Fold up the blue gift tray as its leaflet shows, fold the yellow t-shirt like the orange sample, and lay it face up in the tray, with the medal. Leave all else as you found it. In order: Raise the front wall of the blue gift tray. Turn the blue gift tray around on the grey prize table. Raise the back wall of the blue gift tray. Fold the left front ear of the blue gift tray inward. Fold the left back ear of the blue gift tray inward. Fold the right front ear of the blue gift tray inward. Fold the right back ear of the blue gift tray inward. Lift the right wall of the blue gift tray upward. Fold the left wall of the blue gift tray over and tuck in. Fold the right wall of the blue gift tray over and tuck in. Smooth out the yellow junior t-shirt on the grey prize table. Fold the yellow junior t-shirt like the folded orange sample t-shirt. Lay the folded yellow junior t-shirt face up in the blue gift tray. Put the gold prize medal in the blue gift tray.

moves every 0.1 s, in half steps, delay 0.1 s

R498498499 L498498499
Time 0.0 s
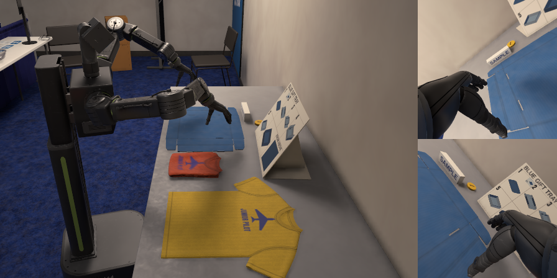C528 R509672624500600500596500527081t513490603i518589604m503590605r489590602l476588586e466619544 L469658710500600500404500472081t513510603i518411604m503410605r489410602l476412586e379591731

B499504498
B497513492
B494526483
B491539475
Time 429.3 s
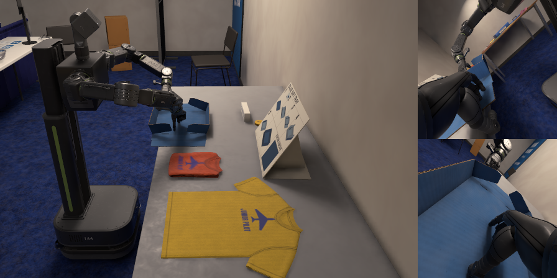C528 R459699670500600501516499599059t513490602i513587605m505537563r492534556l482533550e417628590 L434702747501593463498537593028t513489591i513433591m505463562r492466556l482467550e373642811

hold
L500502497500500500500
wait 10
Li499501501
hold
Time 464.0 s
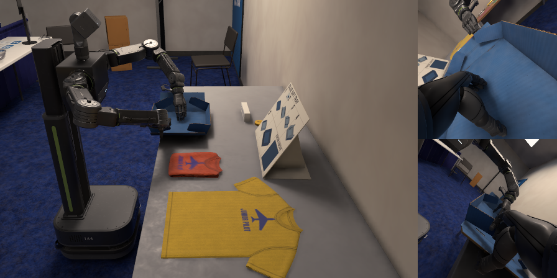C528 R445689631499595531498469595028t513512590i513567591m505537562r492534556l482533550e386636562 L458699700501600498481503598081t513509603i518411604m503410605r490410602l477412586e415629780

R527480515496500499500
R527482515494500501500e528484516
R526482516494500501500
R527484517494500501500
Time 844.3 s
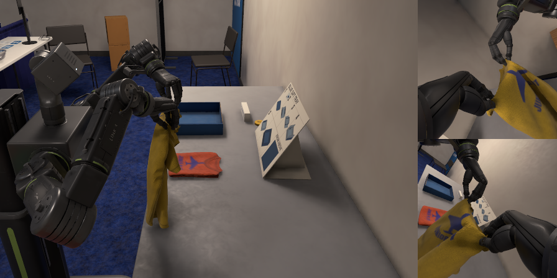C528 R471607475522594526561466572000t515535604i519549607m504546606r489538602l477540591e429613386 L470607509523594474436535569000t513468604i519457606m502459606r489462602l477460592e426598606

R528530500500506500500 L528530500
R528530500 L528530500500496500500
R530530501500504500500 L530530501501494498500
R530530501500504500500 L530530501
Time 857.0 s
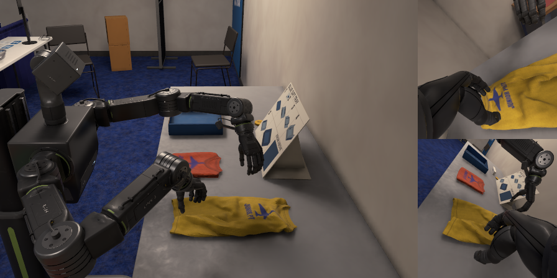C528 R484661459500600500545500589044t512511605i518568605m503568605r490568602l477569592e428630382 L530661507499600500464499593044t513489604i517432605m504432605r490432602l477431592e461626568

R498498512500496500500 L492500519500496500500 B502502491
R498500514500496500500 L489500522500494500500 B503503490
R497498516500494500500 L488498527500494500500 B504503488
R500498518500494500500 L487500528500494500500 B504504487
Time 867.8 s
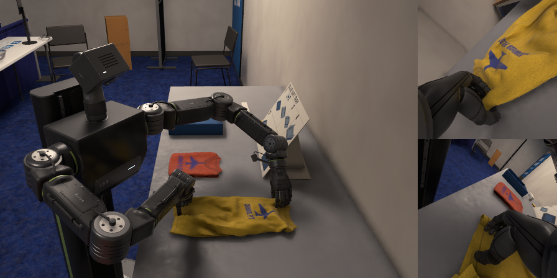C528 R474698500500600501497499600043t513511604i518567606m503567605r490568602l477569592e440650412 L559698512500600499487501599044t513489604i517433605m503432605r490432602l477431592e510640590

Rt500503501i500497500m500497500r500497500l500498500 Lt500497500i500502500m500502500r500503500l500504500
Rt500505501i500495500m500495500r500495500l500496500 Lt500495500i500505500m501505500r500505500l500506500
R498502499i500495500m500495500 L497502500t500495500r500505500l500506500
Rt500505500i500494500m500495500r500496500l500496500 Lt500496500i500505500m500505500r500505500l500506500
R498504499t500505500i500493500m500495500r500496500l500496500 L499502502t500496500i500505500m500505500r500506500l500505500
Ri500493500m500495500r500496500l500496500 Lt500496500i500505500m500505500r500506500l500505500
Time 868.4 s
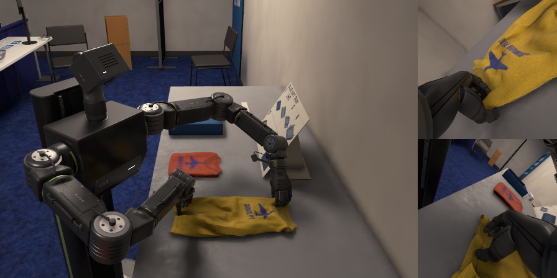C528 R474698500500600501497499600033t513516605i518561606m503561605r490562602l477564592e440650412 L559698512500600499487501599034t513484604i517437605m503437605r490439602l477439592e510640590

Rt500505500i500493500m500495500r500496500l500496500 Lt500496500i500505500m500505500r500506500l500505500
Rt500505500i500493500m500495500r500496500l500496500 Lt500496500i500505500m500505500r500506500l500505500
Rt500505500i500493500m500495500r500496500l500495500 Lt500496500i500505500m500505500r500506500l500505500
Rt500506500i500492499m500495500r500496500l500495500 L497504500t500496500i500505500m500505500r500506500l500505500
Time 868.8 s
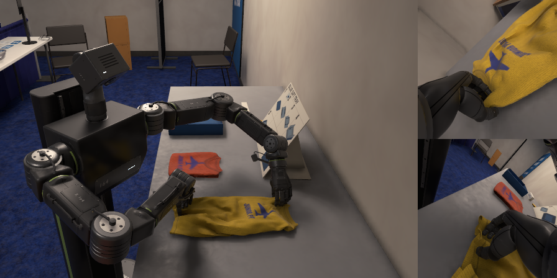C528 R474698500500600501497499600023t513520605i517555606m503556605r490558602l477560592e440650412 L559698512500600499487501599025t513480604i517442605m503442605r490445602l477444592e510640590

Rt500506500i500492499m500495500r500496500l500495500 Lt500496500i500505500m500505500r500506500l500505500
Rt500506500i500493500m500495500r500496500l500495500 Lt500496500i500505500m500505500r500506500l500505500
Rt500506500i500494500m500495500r500496500l500494500 Lt499495500i500505500m500505500r500506500l500505500
Rt500507500i500493499m500495500r500496500l500494500 L499506502t499495500i500505500m500505500r500506499l500505500
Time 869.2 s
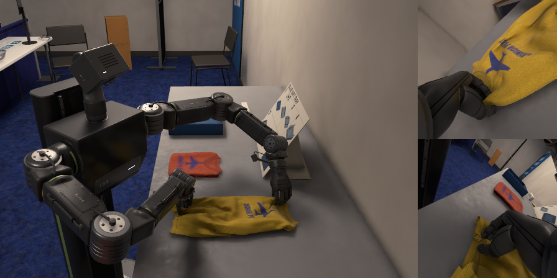C528 R474698500500600500497500600011t513525605i518546606m503550605r490553602l477554592e440650412 L559698512500600499487501599015t513475605i517447605m503448605r490453603l477450592e510640590

Rt500507499i500493498m500495500r499496500l500494500 Lt500495500i500505500m500505500r500506499l500505500
Rt500507499m500495500r500496500l500494500 Lt500494500i501505500m500505500r500505500l500505500
Rt500503499m500494500r500496500l500494500 Lt500494500i500505500m500505500l500505500
Ri500498499m500494500r500495500l500494500 L497504503t500492500i500506500m500506500l500504500
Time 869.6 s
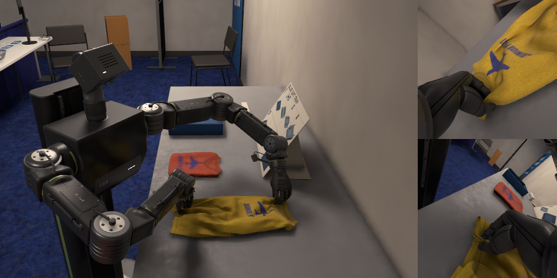C528 R474698500500600500497500600003t512528606i518542606m503544606r489548602l477546592e441649412 L559698512500600499487501599006t512471605i517453606m503454605r489460602l477456592e510640590

R498506499t501512497i499494498m500498499r500493500 Lt500496499i500503500m500506500
Rt503527489i498487494m501495496r500493500 Li500501499m500507499
Rt505539479i497480489m501492494 Lt502478493i499511496m501506497
Rt506542475i497477487m501489493 Lt504463483i498518492m501509494
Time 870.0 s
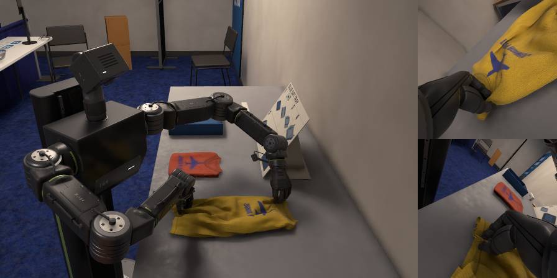C528 R474698500500600500497500600001t512528605i518542605m503542605r489541602l477541592e440649412 L559698512500600499487501599004t512472606i518455606m503458607r489461603l477460592e510640590

Lt506454473i498524488m501511492
Rt506540476m502489494 L497506500
hold
hold
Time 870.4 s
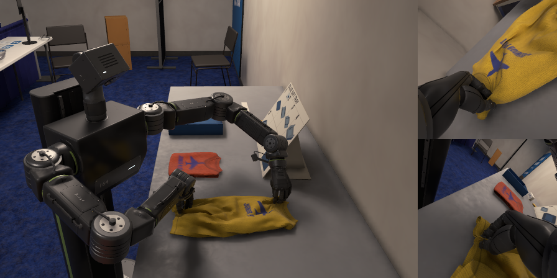C528 R474698500500600500497500600000t513530605i518542606m504543605r490539602l477540592e440650412 L559698512500600500487500599000t513469606i518455606m504457606r489461603l477460592e510640590

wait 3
R497504500
R497496500e498496499 L498498499e503494497
R497484500e500484500 L498486499e503482497
R498468499e498470499 L497470500e501468498
R497450500e500454500 L497450500e500456500
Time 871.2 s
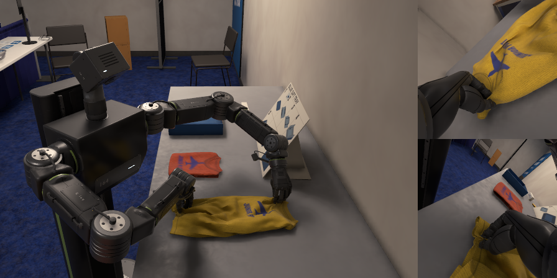C528 R474696500500600500497500600000t512530605i518542606m503543605r490539602l477540592e440647412 L559696512500600500488500599000t513468606i518454606m505456606r489461603l477460592e510637590

R496438499e500446500 L494436501e500448500
R497438500e500444500 L496436499e501446498
R497440500e500444500 L498438499e503446497
R498444499e500446500 L498444499e503446497
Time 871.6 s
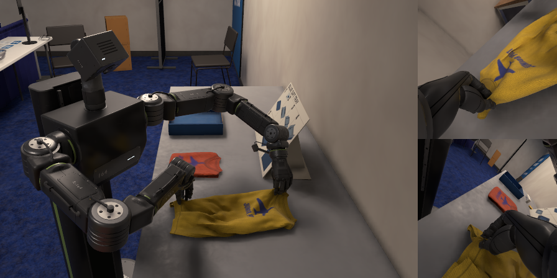C528 R474687500500600500497500600000t512530605i518542606m503543605r490539602l477540592e440640412 L559687512500600500487500599000t513468606i518454606m505456606r489461603l477460592e510630590

R497448500e500448500 L498446499e503448497
R497450500e500450500 L497448500e503448497
R497450500e500450500 L497448500e503450497
R497448500e500450500 L497448500e503450497
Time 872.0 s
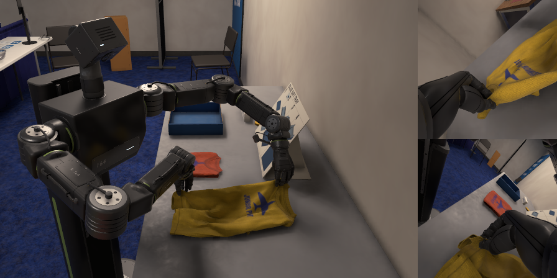C528 R474678500500600500497500600000t512530605i518542606m503543605r490539602l477540592e440631412 L559678512500600500488500599000t513468606i518454606m505456606r489461603l477460592e510621590

R497448500e500450500 L497448500e503450497
R497450500e500450500 L497448500e503450497
R497452500e500452500 L497450500e503452497
R497458497e500456500 L496456499e502456494
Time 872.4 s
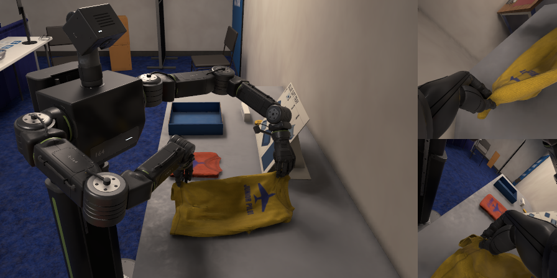C528 R474668500500600500497500600000t512530605i518542606m503543605r490539602l477540592e440619412 L559668512500600500488500599000t513468606i518454606m505456606r489461603l477460592e510610590

R497468497e499464502 L496468499e502462494
hold
hold
hold
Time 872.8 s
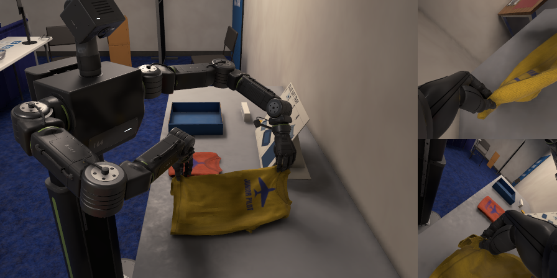C528 R474664499500600500497500600000t512530605i518542606m503543605r490539602l477540592e440615412 L559664512500600500488500599000t513468606i518454606m505456606r489461603l477460592e510605590

hold
hold
hold
R497498500
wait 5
R494482482 L498482477
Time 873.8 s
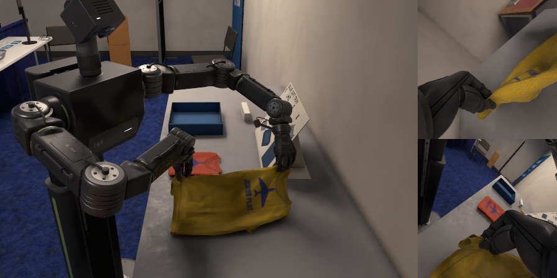C528 R474664500500600500497500600000t512530605i518542606m503543605r490539602l477540592e440615412 L559664512500600500488500599000t513468606i518454606m505456606r489461603l477460592e510605590

R493466465 L499466457
R491456451 L499454442
R492454447 L497450438
R491452448 L497450438
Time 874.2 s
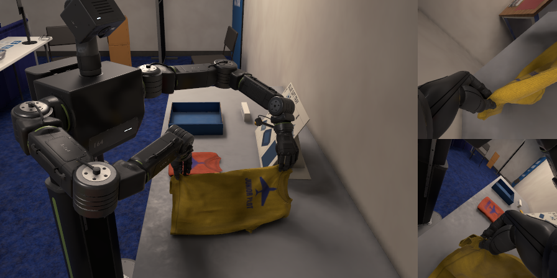C528 R474659494500600500497500600000t512530605i518542606m503543605r490539602l477540592e437613409 L559659505500600500487500599000t513468606i518454606m505456606r489461603l477460592e512604587

R491452448 L497450438
R491452448 L497450438
R491452448 L498450436
R491452448500502500500 L498450436e522480448
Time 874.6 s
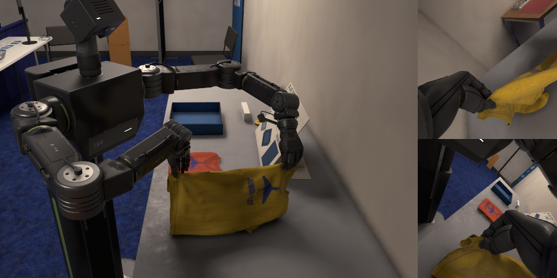C528 R473650485500600500497500600000t512530605i518542606m503543605r490539602l477540592e432609403 L559651494500600500487500599000t513468606i518454606m505456606r489461603l477460592e516602580

R491452448 L498452436e518480444
R491452448e468474476 L497450438e518478447
R491452448e468474479 L497450438e513482446
R491452448e470472480 L497450438e513478443
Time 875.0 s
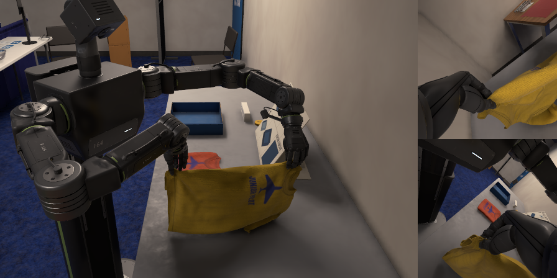C528 R472642476500600501498499600000t512530605i518543606m503543605r490539602l477540592e425605398 L560642483500600500488500599000t513468606i518454606m505456606r489461603l477460592e519599571

R491452448e468466482 L497452438
R492454447 L497450438
R492452447 L497450438
R491454448e466446487 L497450438
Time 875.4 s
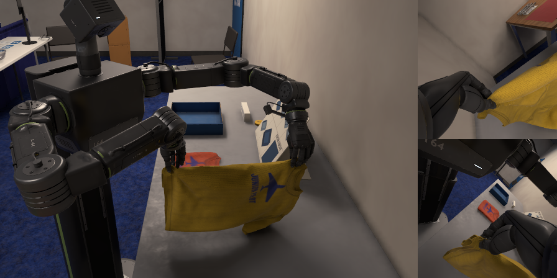C528 R471633465500600501498499600000t512530605i518543606m503543605r490539602l477540592e418599394 L560633471499600500488500599000t513468606i518454606m505456606r489461603l477460592e522594558

R491452448e466436490 L497452438
R493452450e462432492 L497452438
R493450450e464448493 L499450439
R491452448e467456496 L499452439
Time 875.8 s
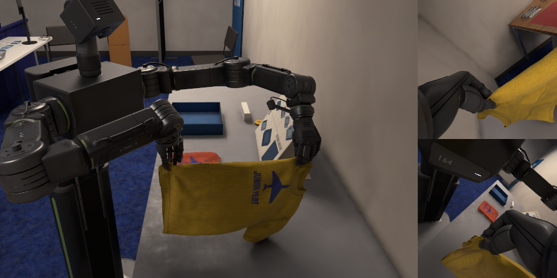C528 R470626457500600501498499600000t512530605i518543606m503543605r490539602l477540592e413590392 L560626461500600500488500599000t513468606i518454606m505456606r489461603l477460592e522591550

R491452448e471466497 L497450438
R491452448e473468498 L496452439
R493454452e474468500 L498454443
R494468466e483474502 L496466461
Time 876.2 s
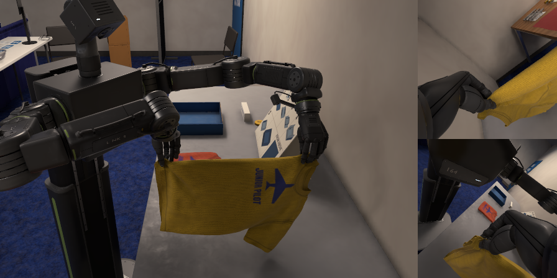C528 R469617447500600501498499600000t512530605i518543606m503543605r490539602l477540592e406582391 L560617449499600500488500599000t513468606i518454606m505456606r489461603l477460592e520586534

Re493486502
hold
hold
hold
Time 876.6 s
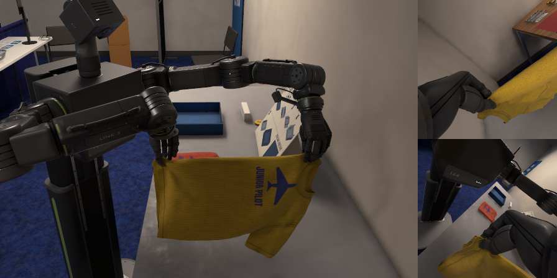C528 R468615445500600501498499600000t512530605i518543606m503543605r490539602l477540592e405580391 L560615447500600500488500599000t513468606i518454606m505456606r489461603l477460592e519585531

hold
hold
hold
hold
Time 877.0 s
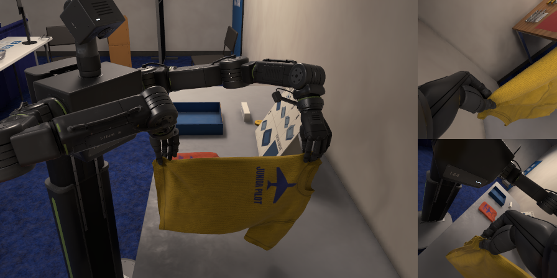C528 R468615445500600500498500600000t512530605i518543606m503543605r490539602l477540592e405580391 L560615447500600500488500599000t513468606i518454606m505456606r489461603l477460592e519585531

hold
hold
hold
hold
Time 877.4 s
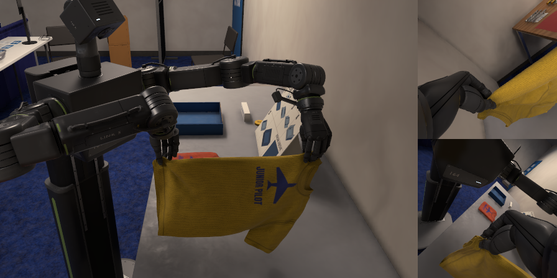C528 R468615445500600500498500600000t512530605i518543606m503543605r490539602l477540592e405580391 L560615447500600500488500599000t513468606i518454606m505456606r489461603l477460592e519586531

hold
hold
hold
hold
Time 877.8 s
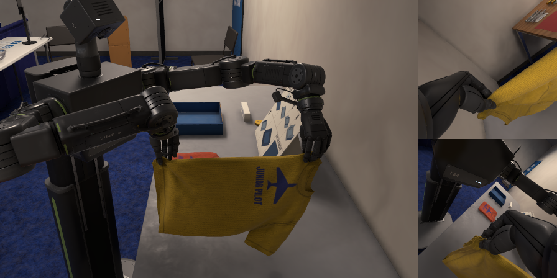C528 R468615445500600500498500600000t512530605i518543606m503543605r490539602l477540592e405580391 L560615447500600500488500599000t513468606i518454606m505456606r489461603l477460592e519586531

hold
hold
hold
hold
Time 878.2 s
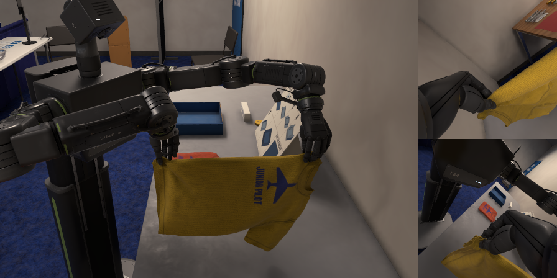C528 R468615445500600500498500600000t512530605i518543606m503543605r490539602l477540592e405580391 L560615447500600500488500599000t513468606i518454606m505456606r489461603l477460592e519586531

hold
hold
hold
R498512522 L498512522
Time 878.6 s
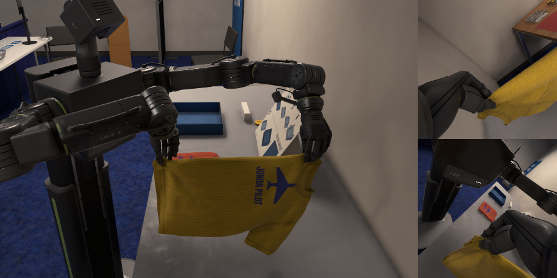C528 R468615445500600500498500600000t512530605i518543606m503543605r490539602l477540592e405580391 L560615447500600500488500599000t513468606i518454606m505456606r489461603l477460592e519586531

R497524541 L498524543
R495534559498500499500 L498534558
R496536564 L499536564500498500500
R496540561 L497540563
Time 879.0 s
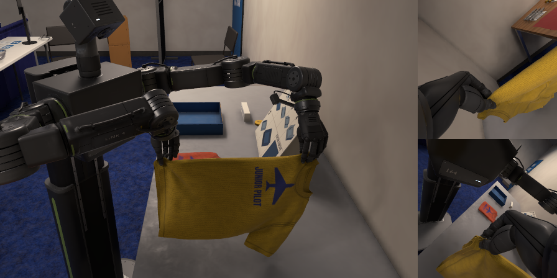C528 R468619451500600500498500600000t512531605i518543606m503543605r490539602l477540592e407581392 L560619453500600500487500599000t513468606i518454606m505456606r489461603l477460592e521587538

R496544554500500500500 L497544557
R496548551 L496548554
R498550550e531508510 L498548553e502520551
R496550551 L498548553
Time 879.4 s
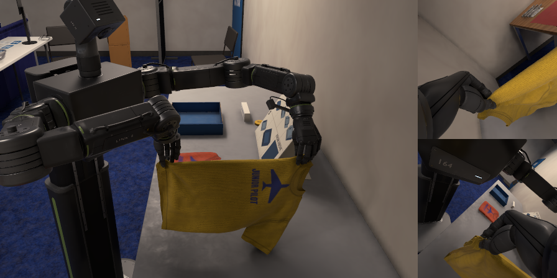C528 R468628462500600499498501600000t513531605i518543606m503543605r490539602l477540592e413583394 L560628464500600500487500599000t513468606i518454606m505456606r489461603l477460592e522593552

R496548551 L496548551
R496548551 L496548551
R498548550 L496548551
R496550549 L496548551
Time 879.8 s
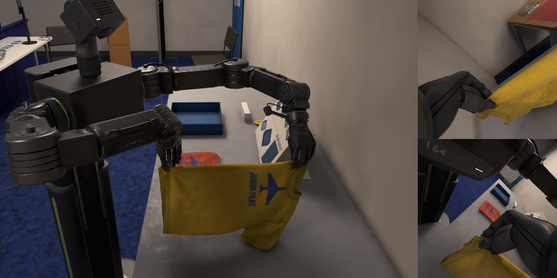C528 R468636470500600499498501600000t513531605i518543606m503543605r490539602l477540592e417584395 L560636472500600500487500599000t513468606i518454606m505456606r489461603l477460592e522595559

R496550549 L498548550
R495550550e539512519 L498548550
R495548550e542508525 L498548550
R495548550 L496548551
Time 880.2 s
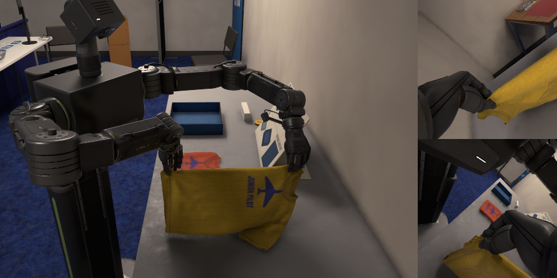C528 R468646480500600499498501600000t513531605i518543606m503543605r490539602l477540592e426587400 L560645482500600500487500599000t513468606i518454606m505456606r489461603l477460592e520600569

R496548549 L496548551
R498550550 L495548550
R498550550 L496548549
R496550549 L496548549
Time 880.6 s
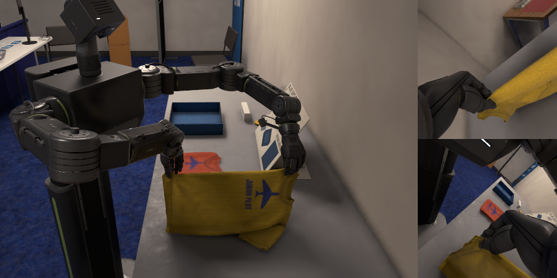C528 R468655489500600499498501600000t512531605i518543606m503543605r490539602l477540592e434590405 L559654491500600500487500599000t513468606i518454606m505456606r489461603l477460592e517603576

R496548549e543514539 L498548550
R496548549e542510540 L496548551
R498548550 L495548550e486506530
R496550549 L495548550e488510524
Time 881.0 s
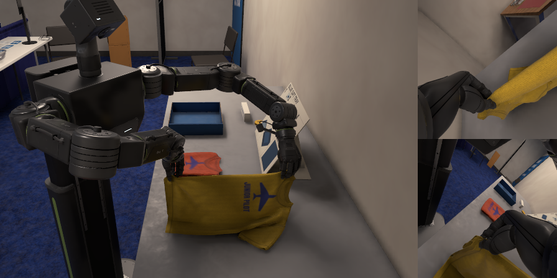C528 R467662496500600499498501600000t513531605i518543606m503543605r490539602l477540592e439591410 L559662498500600500487500599000t513468606i518454606m505456606r489461603l477460592e515606580

R496550549 L498548550e487506525
R496550549 L498548550e486512523
R496550549 L498546550
R496548549e531540541 L496546551
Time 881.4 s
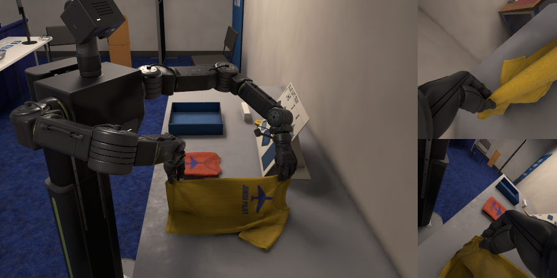C528 R467671505500600500498500600000t512531605i518543606m503543605r490539602l477540592e447594418 L559671507500600500487500599000t513468606i518454606m505456606r489461603l477460592e513607585

R496548549e525558536 L495548550e491508514
R496548549e519572534 L496548549e490512515
R498550550e514574533 L496548549501500498500
R498550550e510580535 L498548550
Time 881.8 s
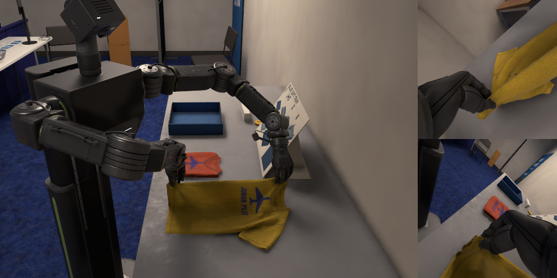C528 R467681515500600500497500600000t512531605i518543606m503543605r490539602l477540592e452606427 L559681517500600500487500599000t513468606i518454606m505456606r489461603l477460592e510609590

R498548550e505582535 L496548551
R498548550e501582537 L496548551
R497550547e496580539 L498548550
R497550547e492580540 L496548549
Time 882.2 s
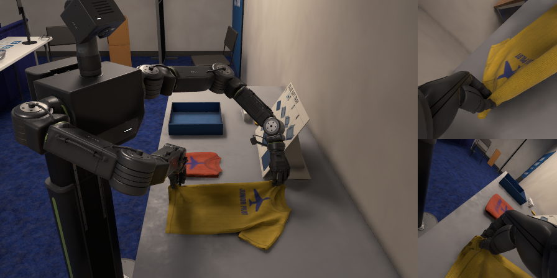C528 R467690524500600500498500600000t512531605i518543606m503543605r490539602l477540592e453620433 L559689526500600500487500599000t513468606i518454606m505456606r489461603l477460592e508611592

R497546544e490576541 L497544547
R496532533e491554529 L496530533
R497516516
hold
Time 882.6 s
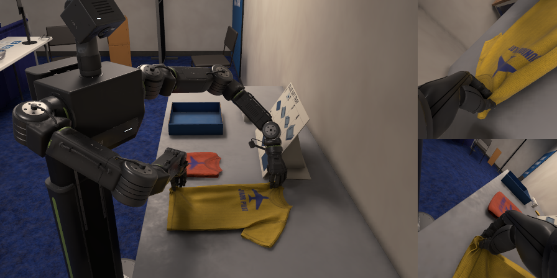C528 R467696530500600500498500600000t512531605i518543606m503543606r490539602l477540592e451629438 L558696532500600500487500599000t513468606i518454606m505456606r489461603l477460592e507613593

L497498500
hold
hold
R496500502t506538477i497476487e496508502 L498500499t505458474
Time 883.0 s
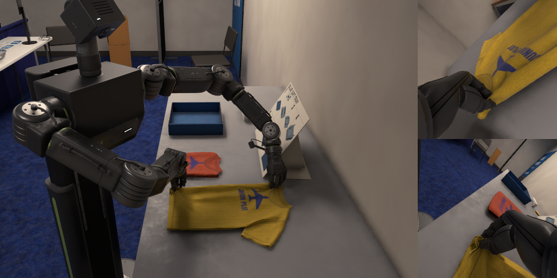C528 R467696530500600500498500600000t512531605i518543606m503543606r490539602l477540592e451630438 L558696532500600500487500599000t513468606i518454606m505456606r489461603l477460592e507613593

R495500503t503527487i498487494m500497497r499507501l498505501e493516502 L498502499499502502500t503470484i499514493m499504496r499494501l498494501
R495502503t501501498i500509501m500511500r499517502l497515502e490522502 L497504500t500498497i500493500m498489500r499484501l497483502
R495502503t500482500i499524501m500520500r499523501l499525500e490524502 Lt499518499i499481499m499479500r499476500l500474500
R496500505t499477500i496525499m501522499r500521499e490522502 L497500503t499524499i498481499m500483499r501478499
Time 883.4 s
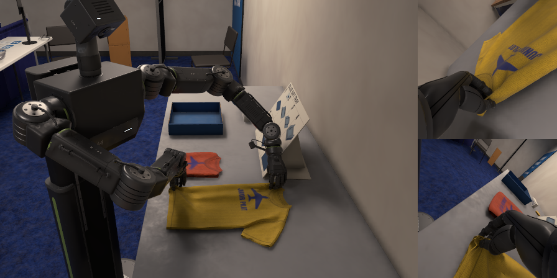C528 R466697530500600500498500600010t513529604i520551607m503553605r488554604l474555594e450633438 L558697532500600500488500599011t513469604i519447606m503446606r488446604l474444594e507614593

R496500505t500479500m500515499r501513498e489522504 Lt499523500i498483498m500485499r501487498
Rt500491500i498507499m500507500r501507499l502507499e491520505 L498498506t500510499i499492499m500494499r501494499l501494499
R497500503t500498500i499502500m500501500 Lt500502500i499498500m500497500
R497498503500500500500t500501500r500502500l501503499e491520505 L496498505
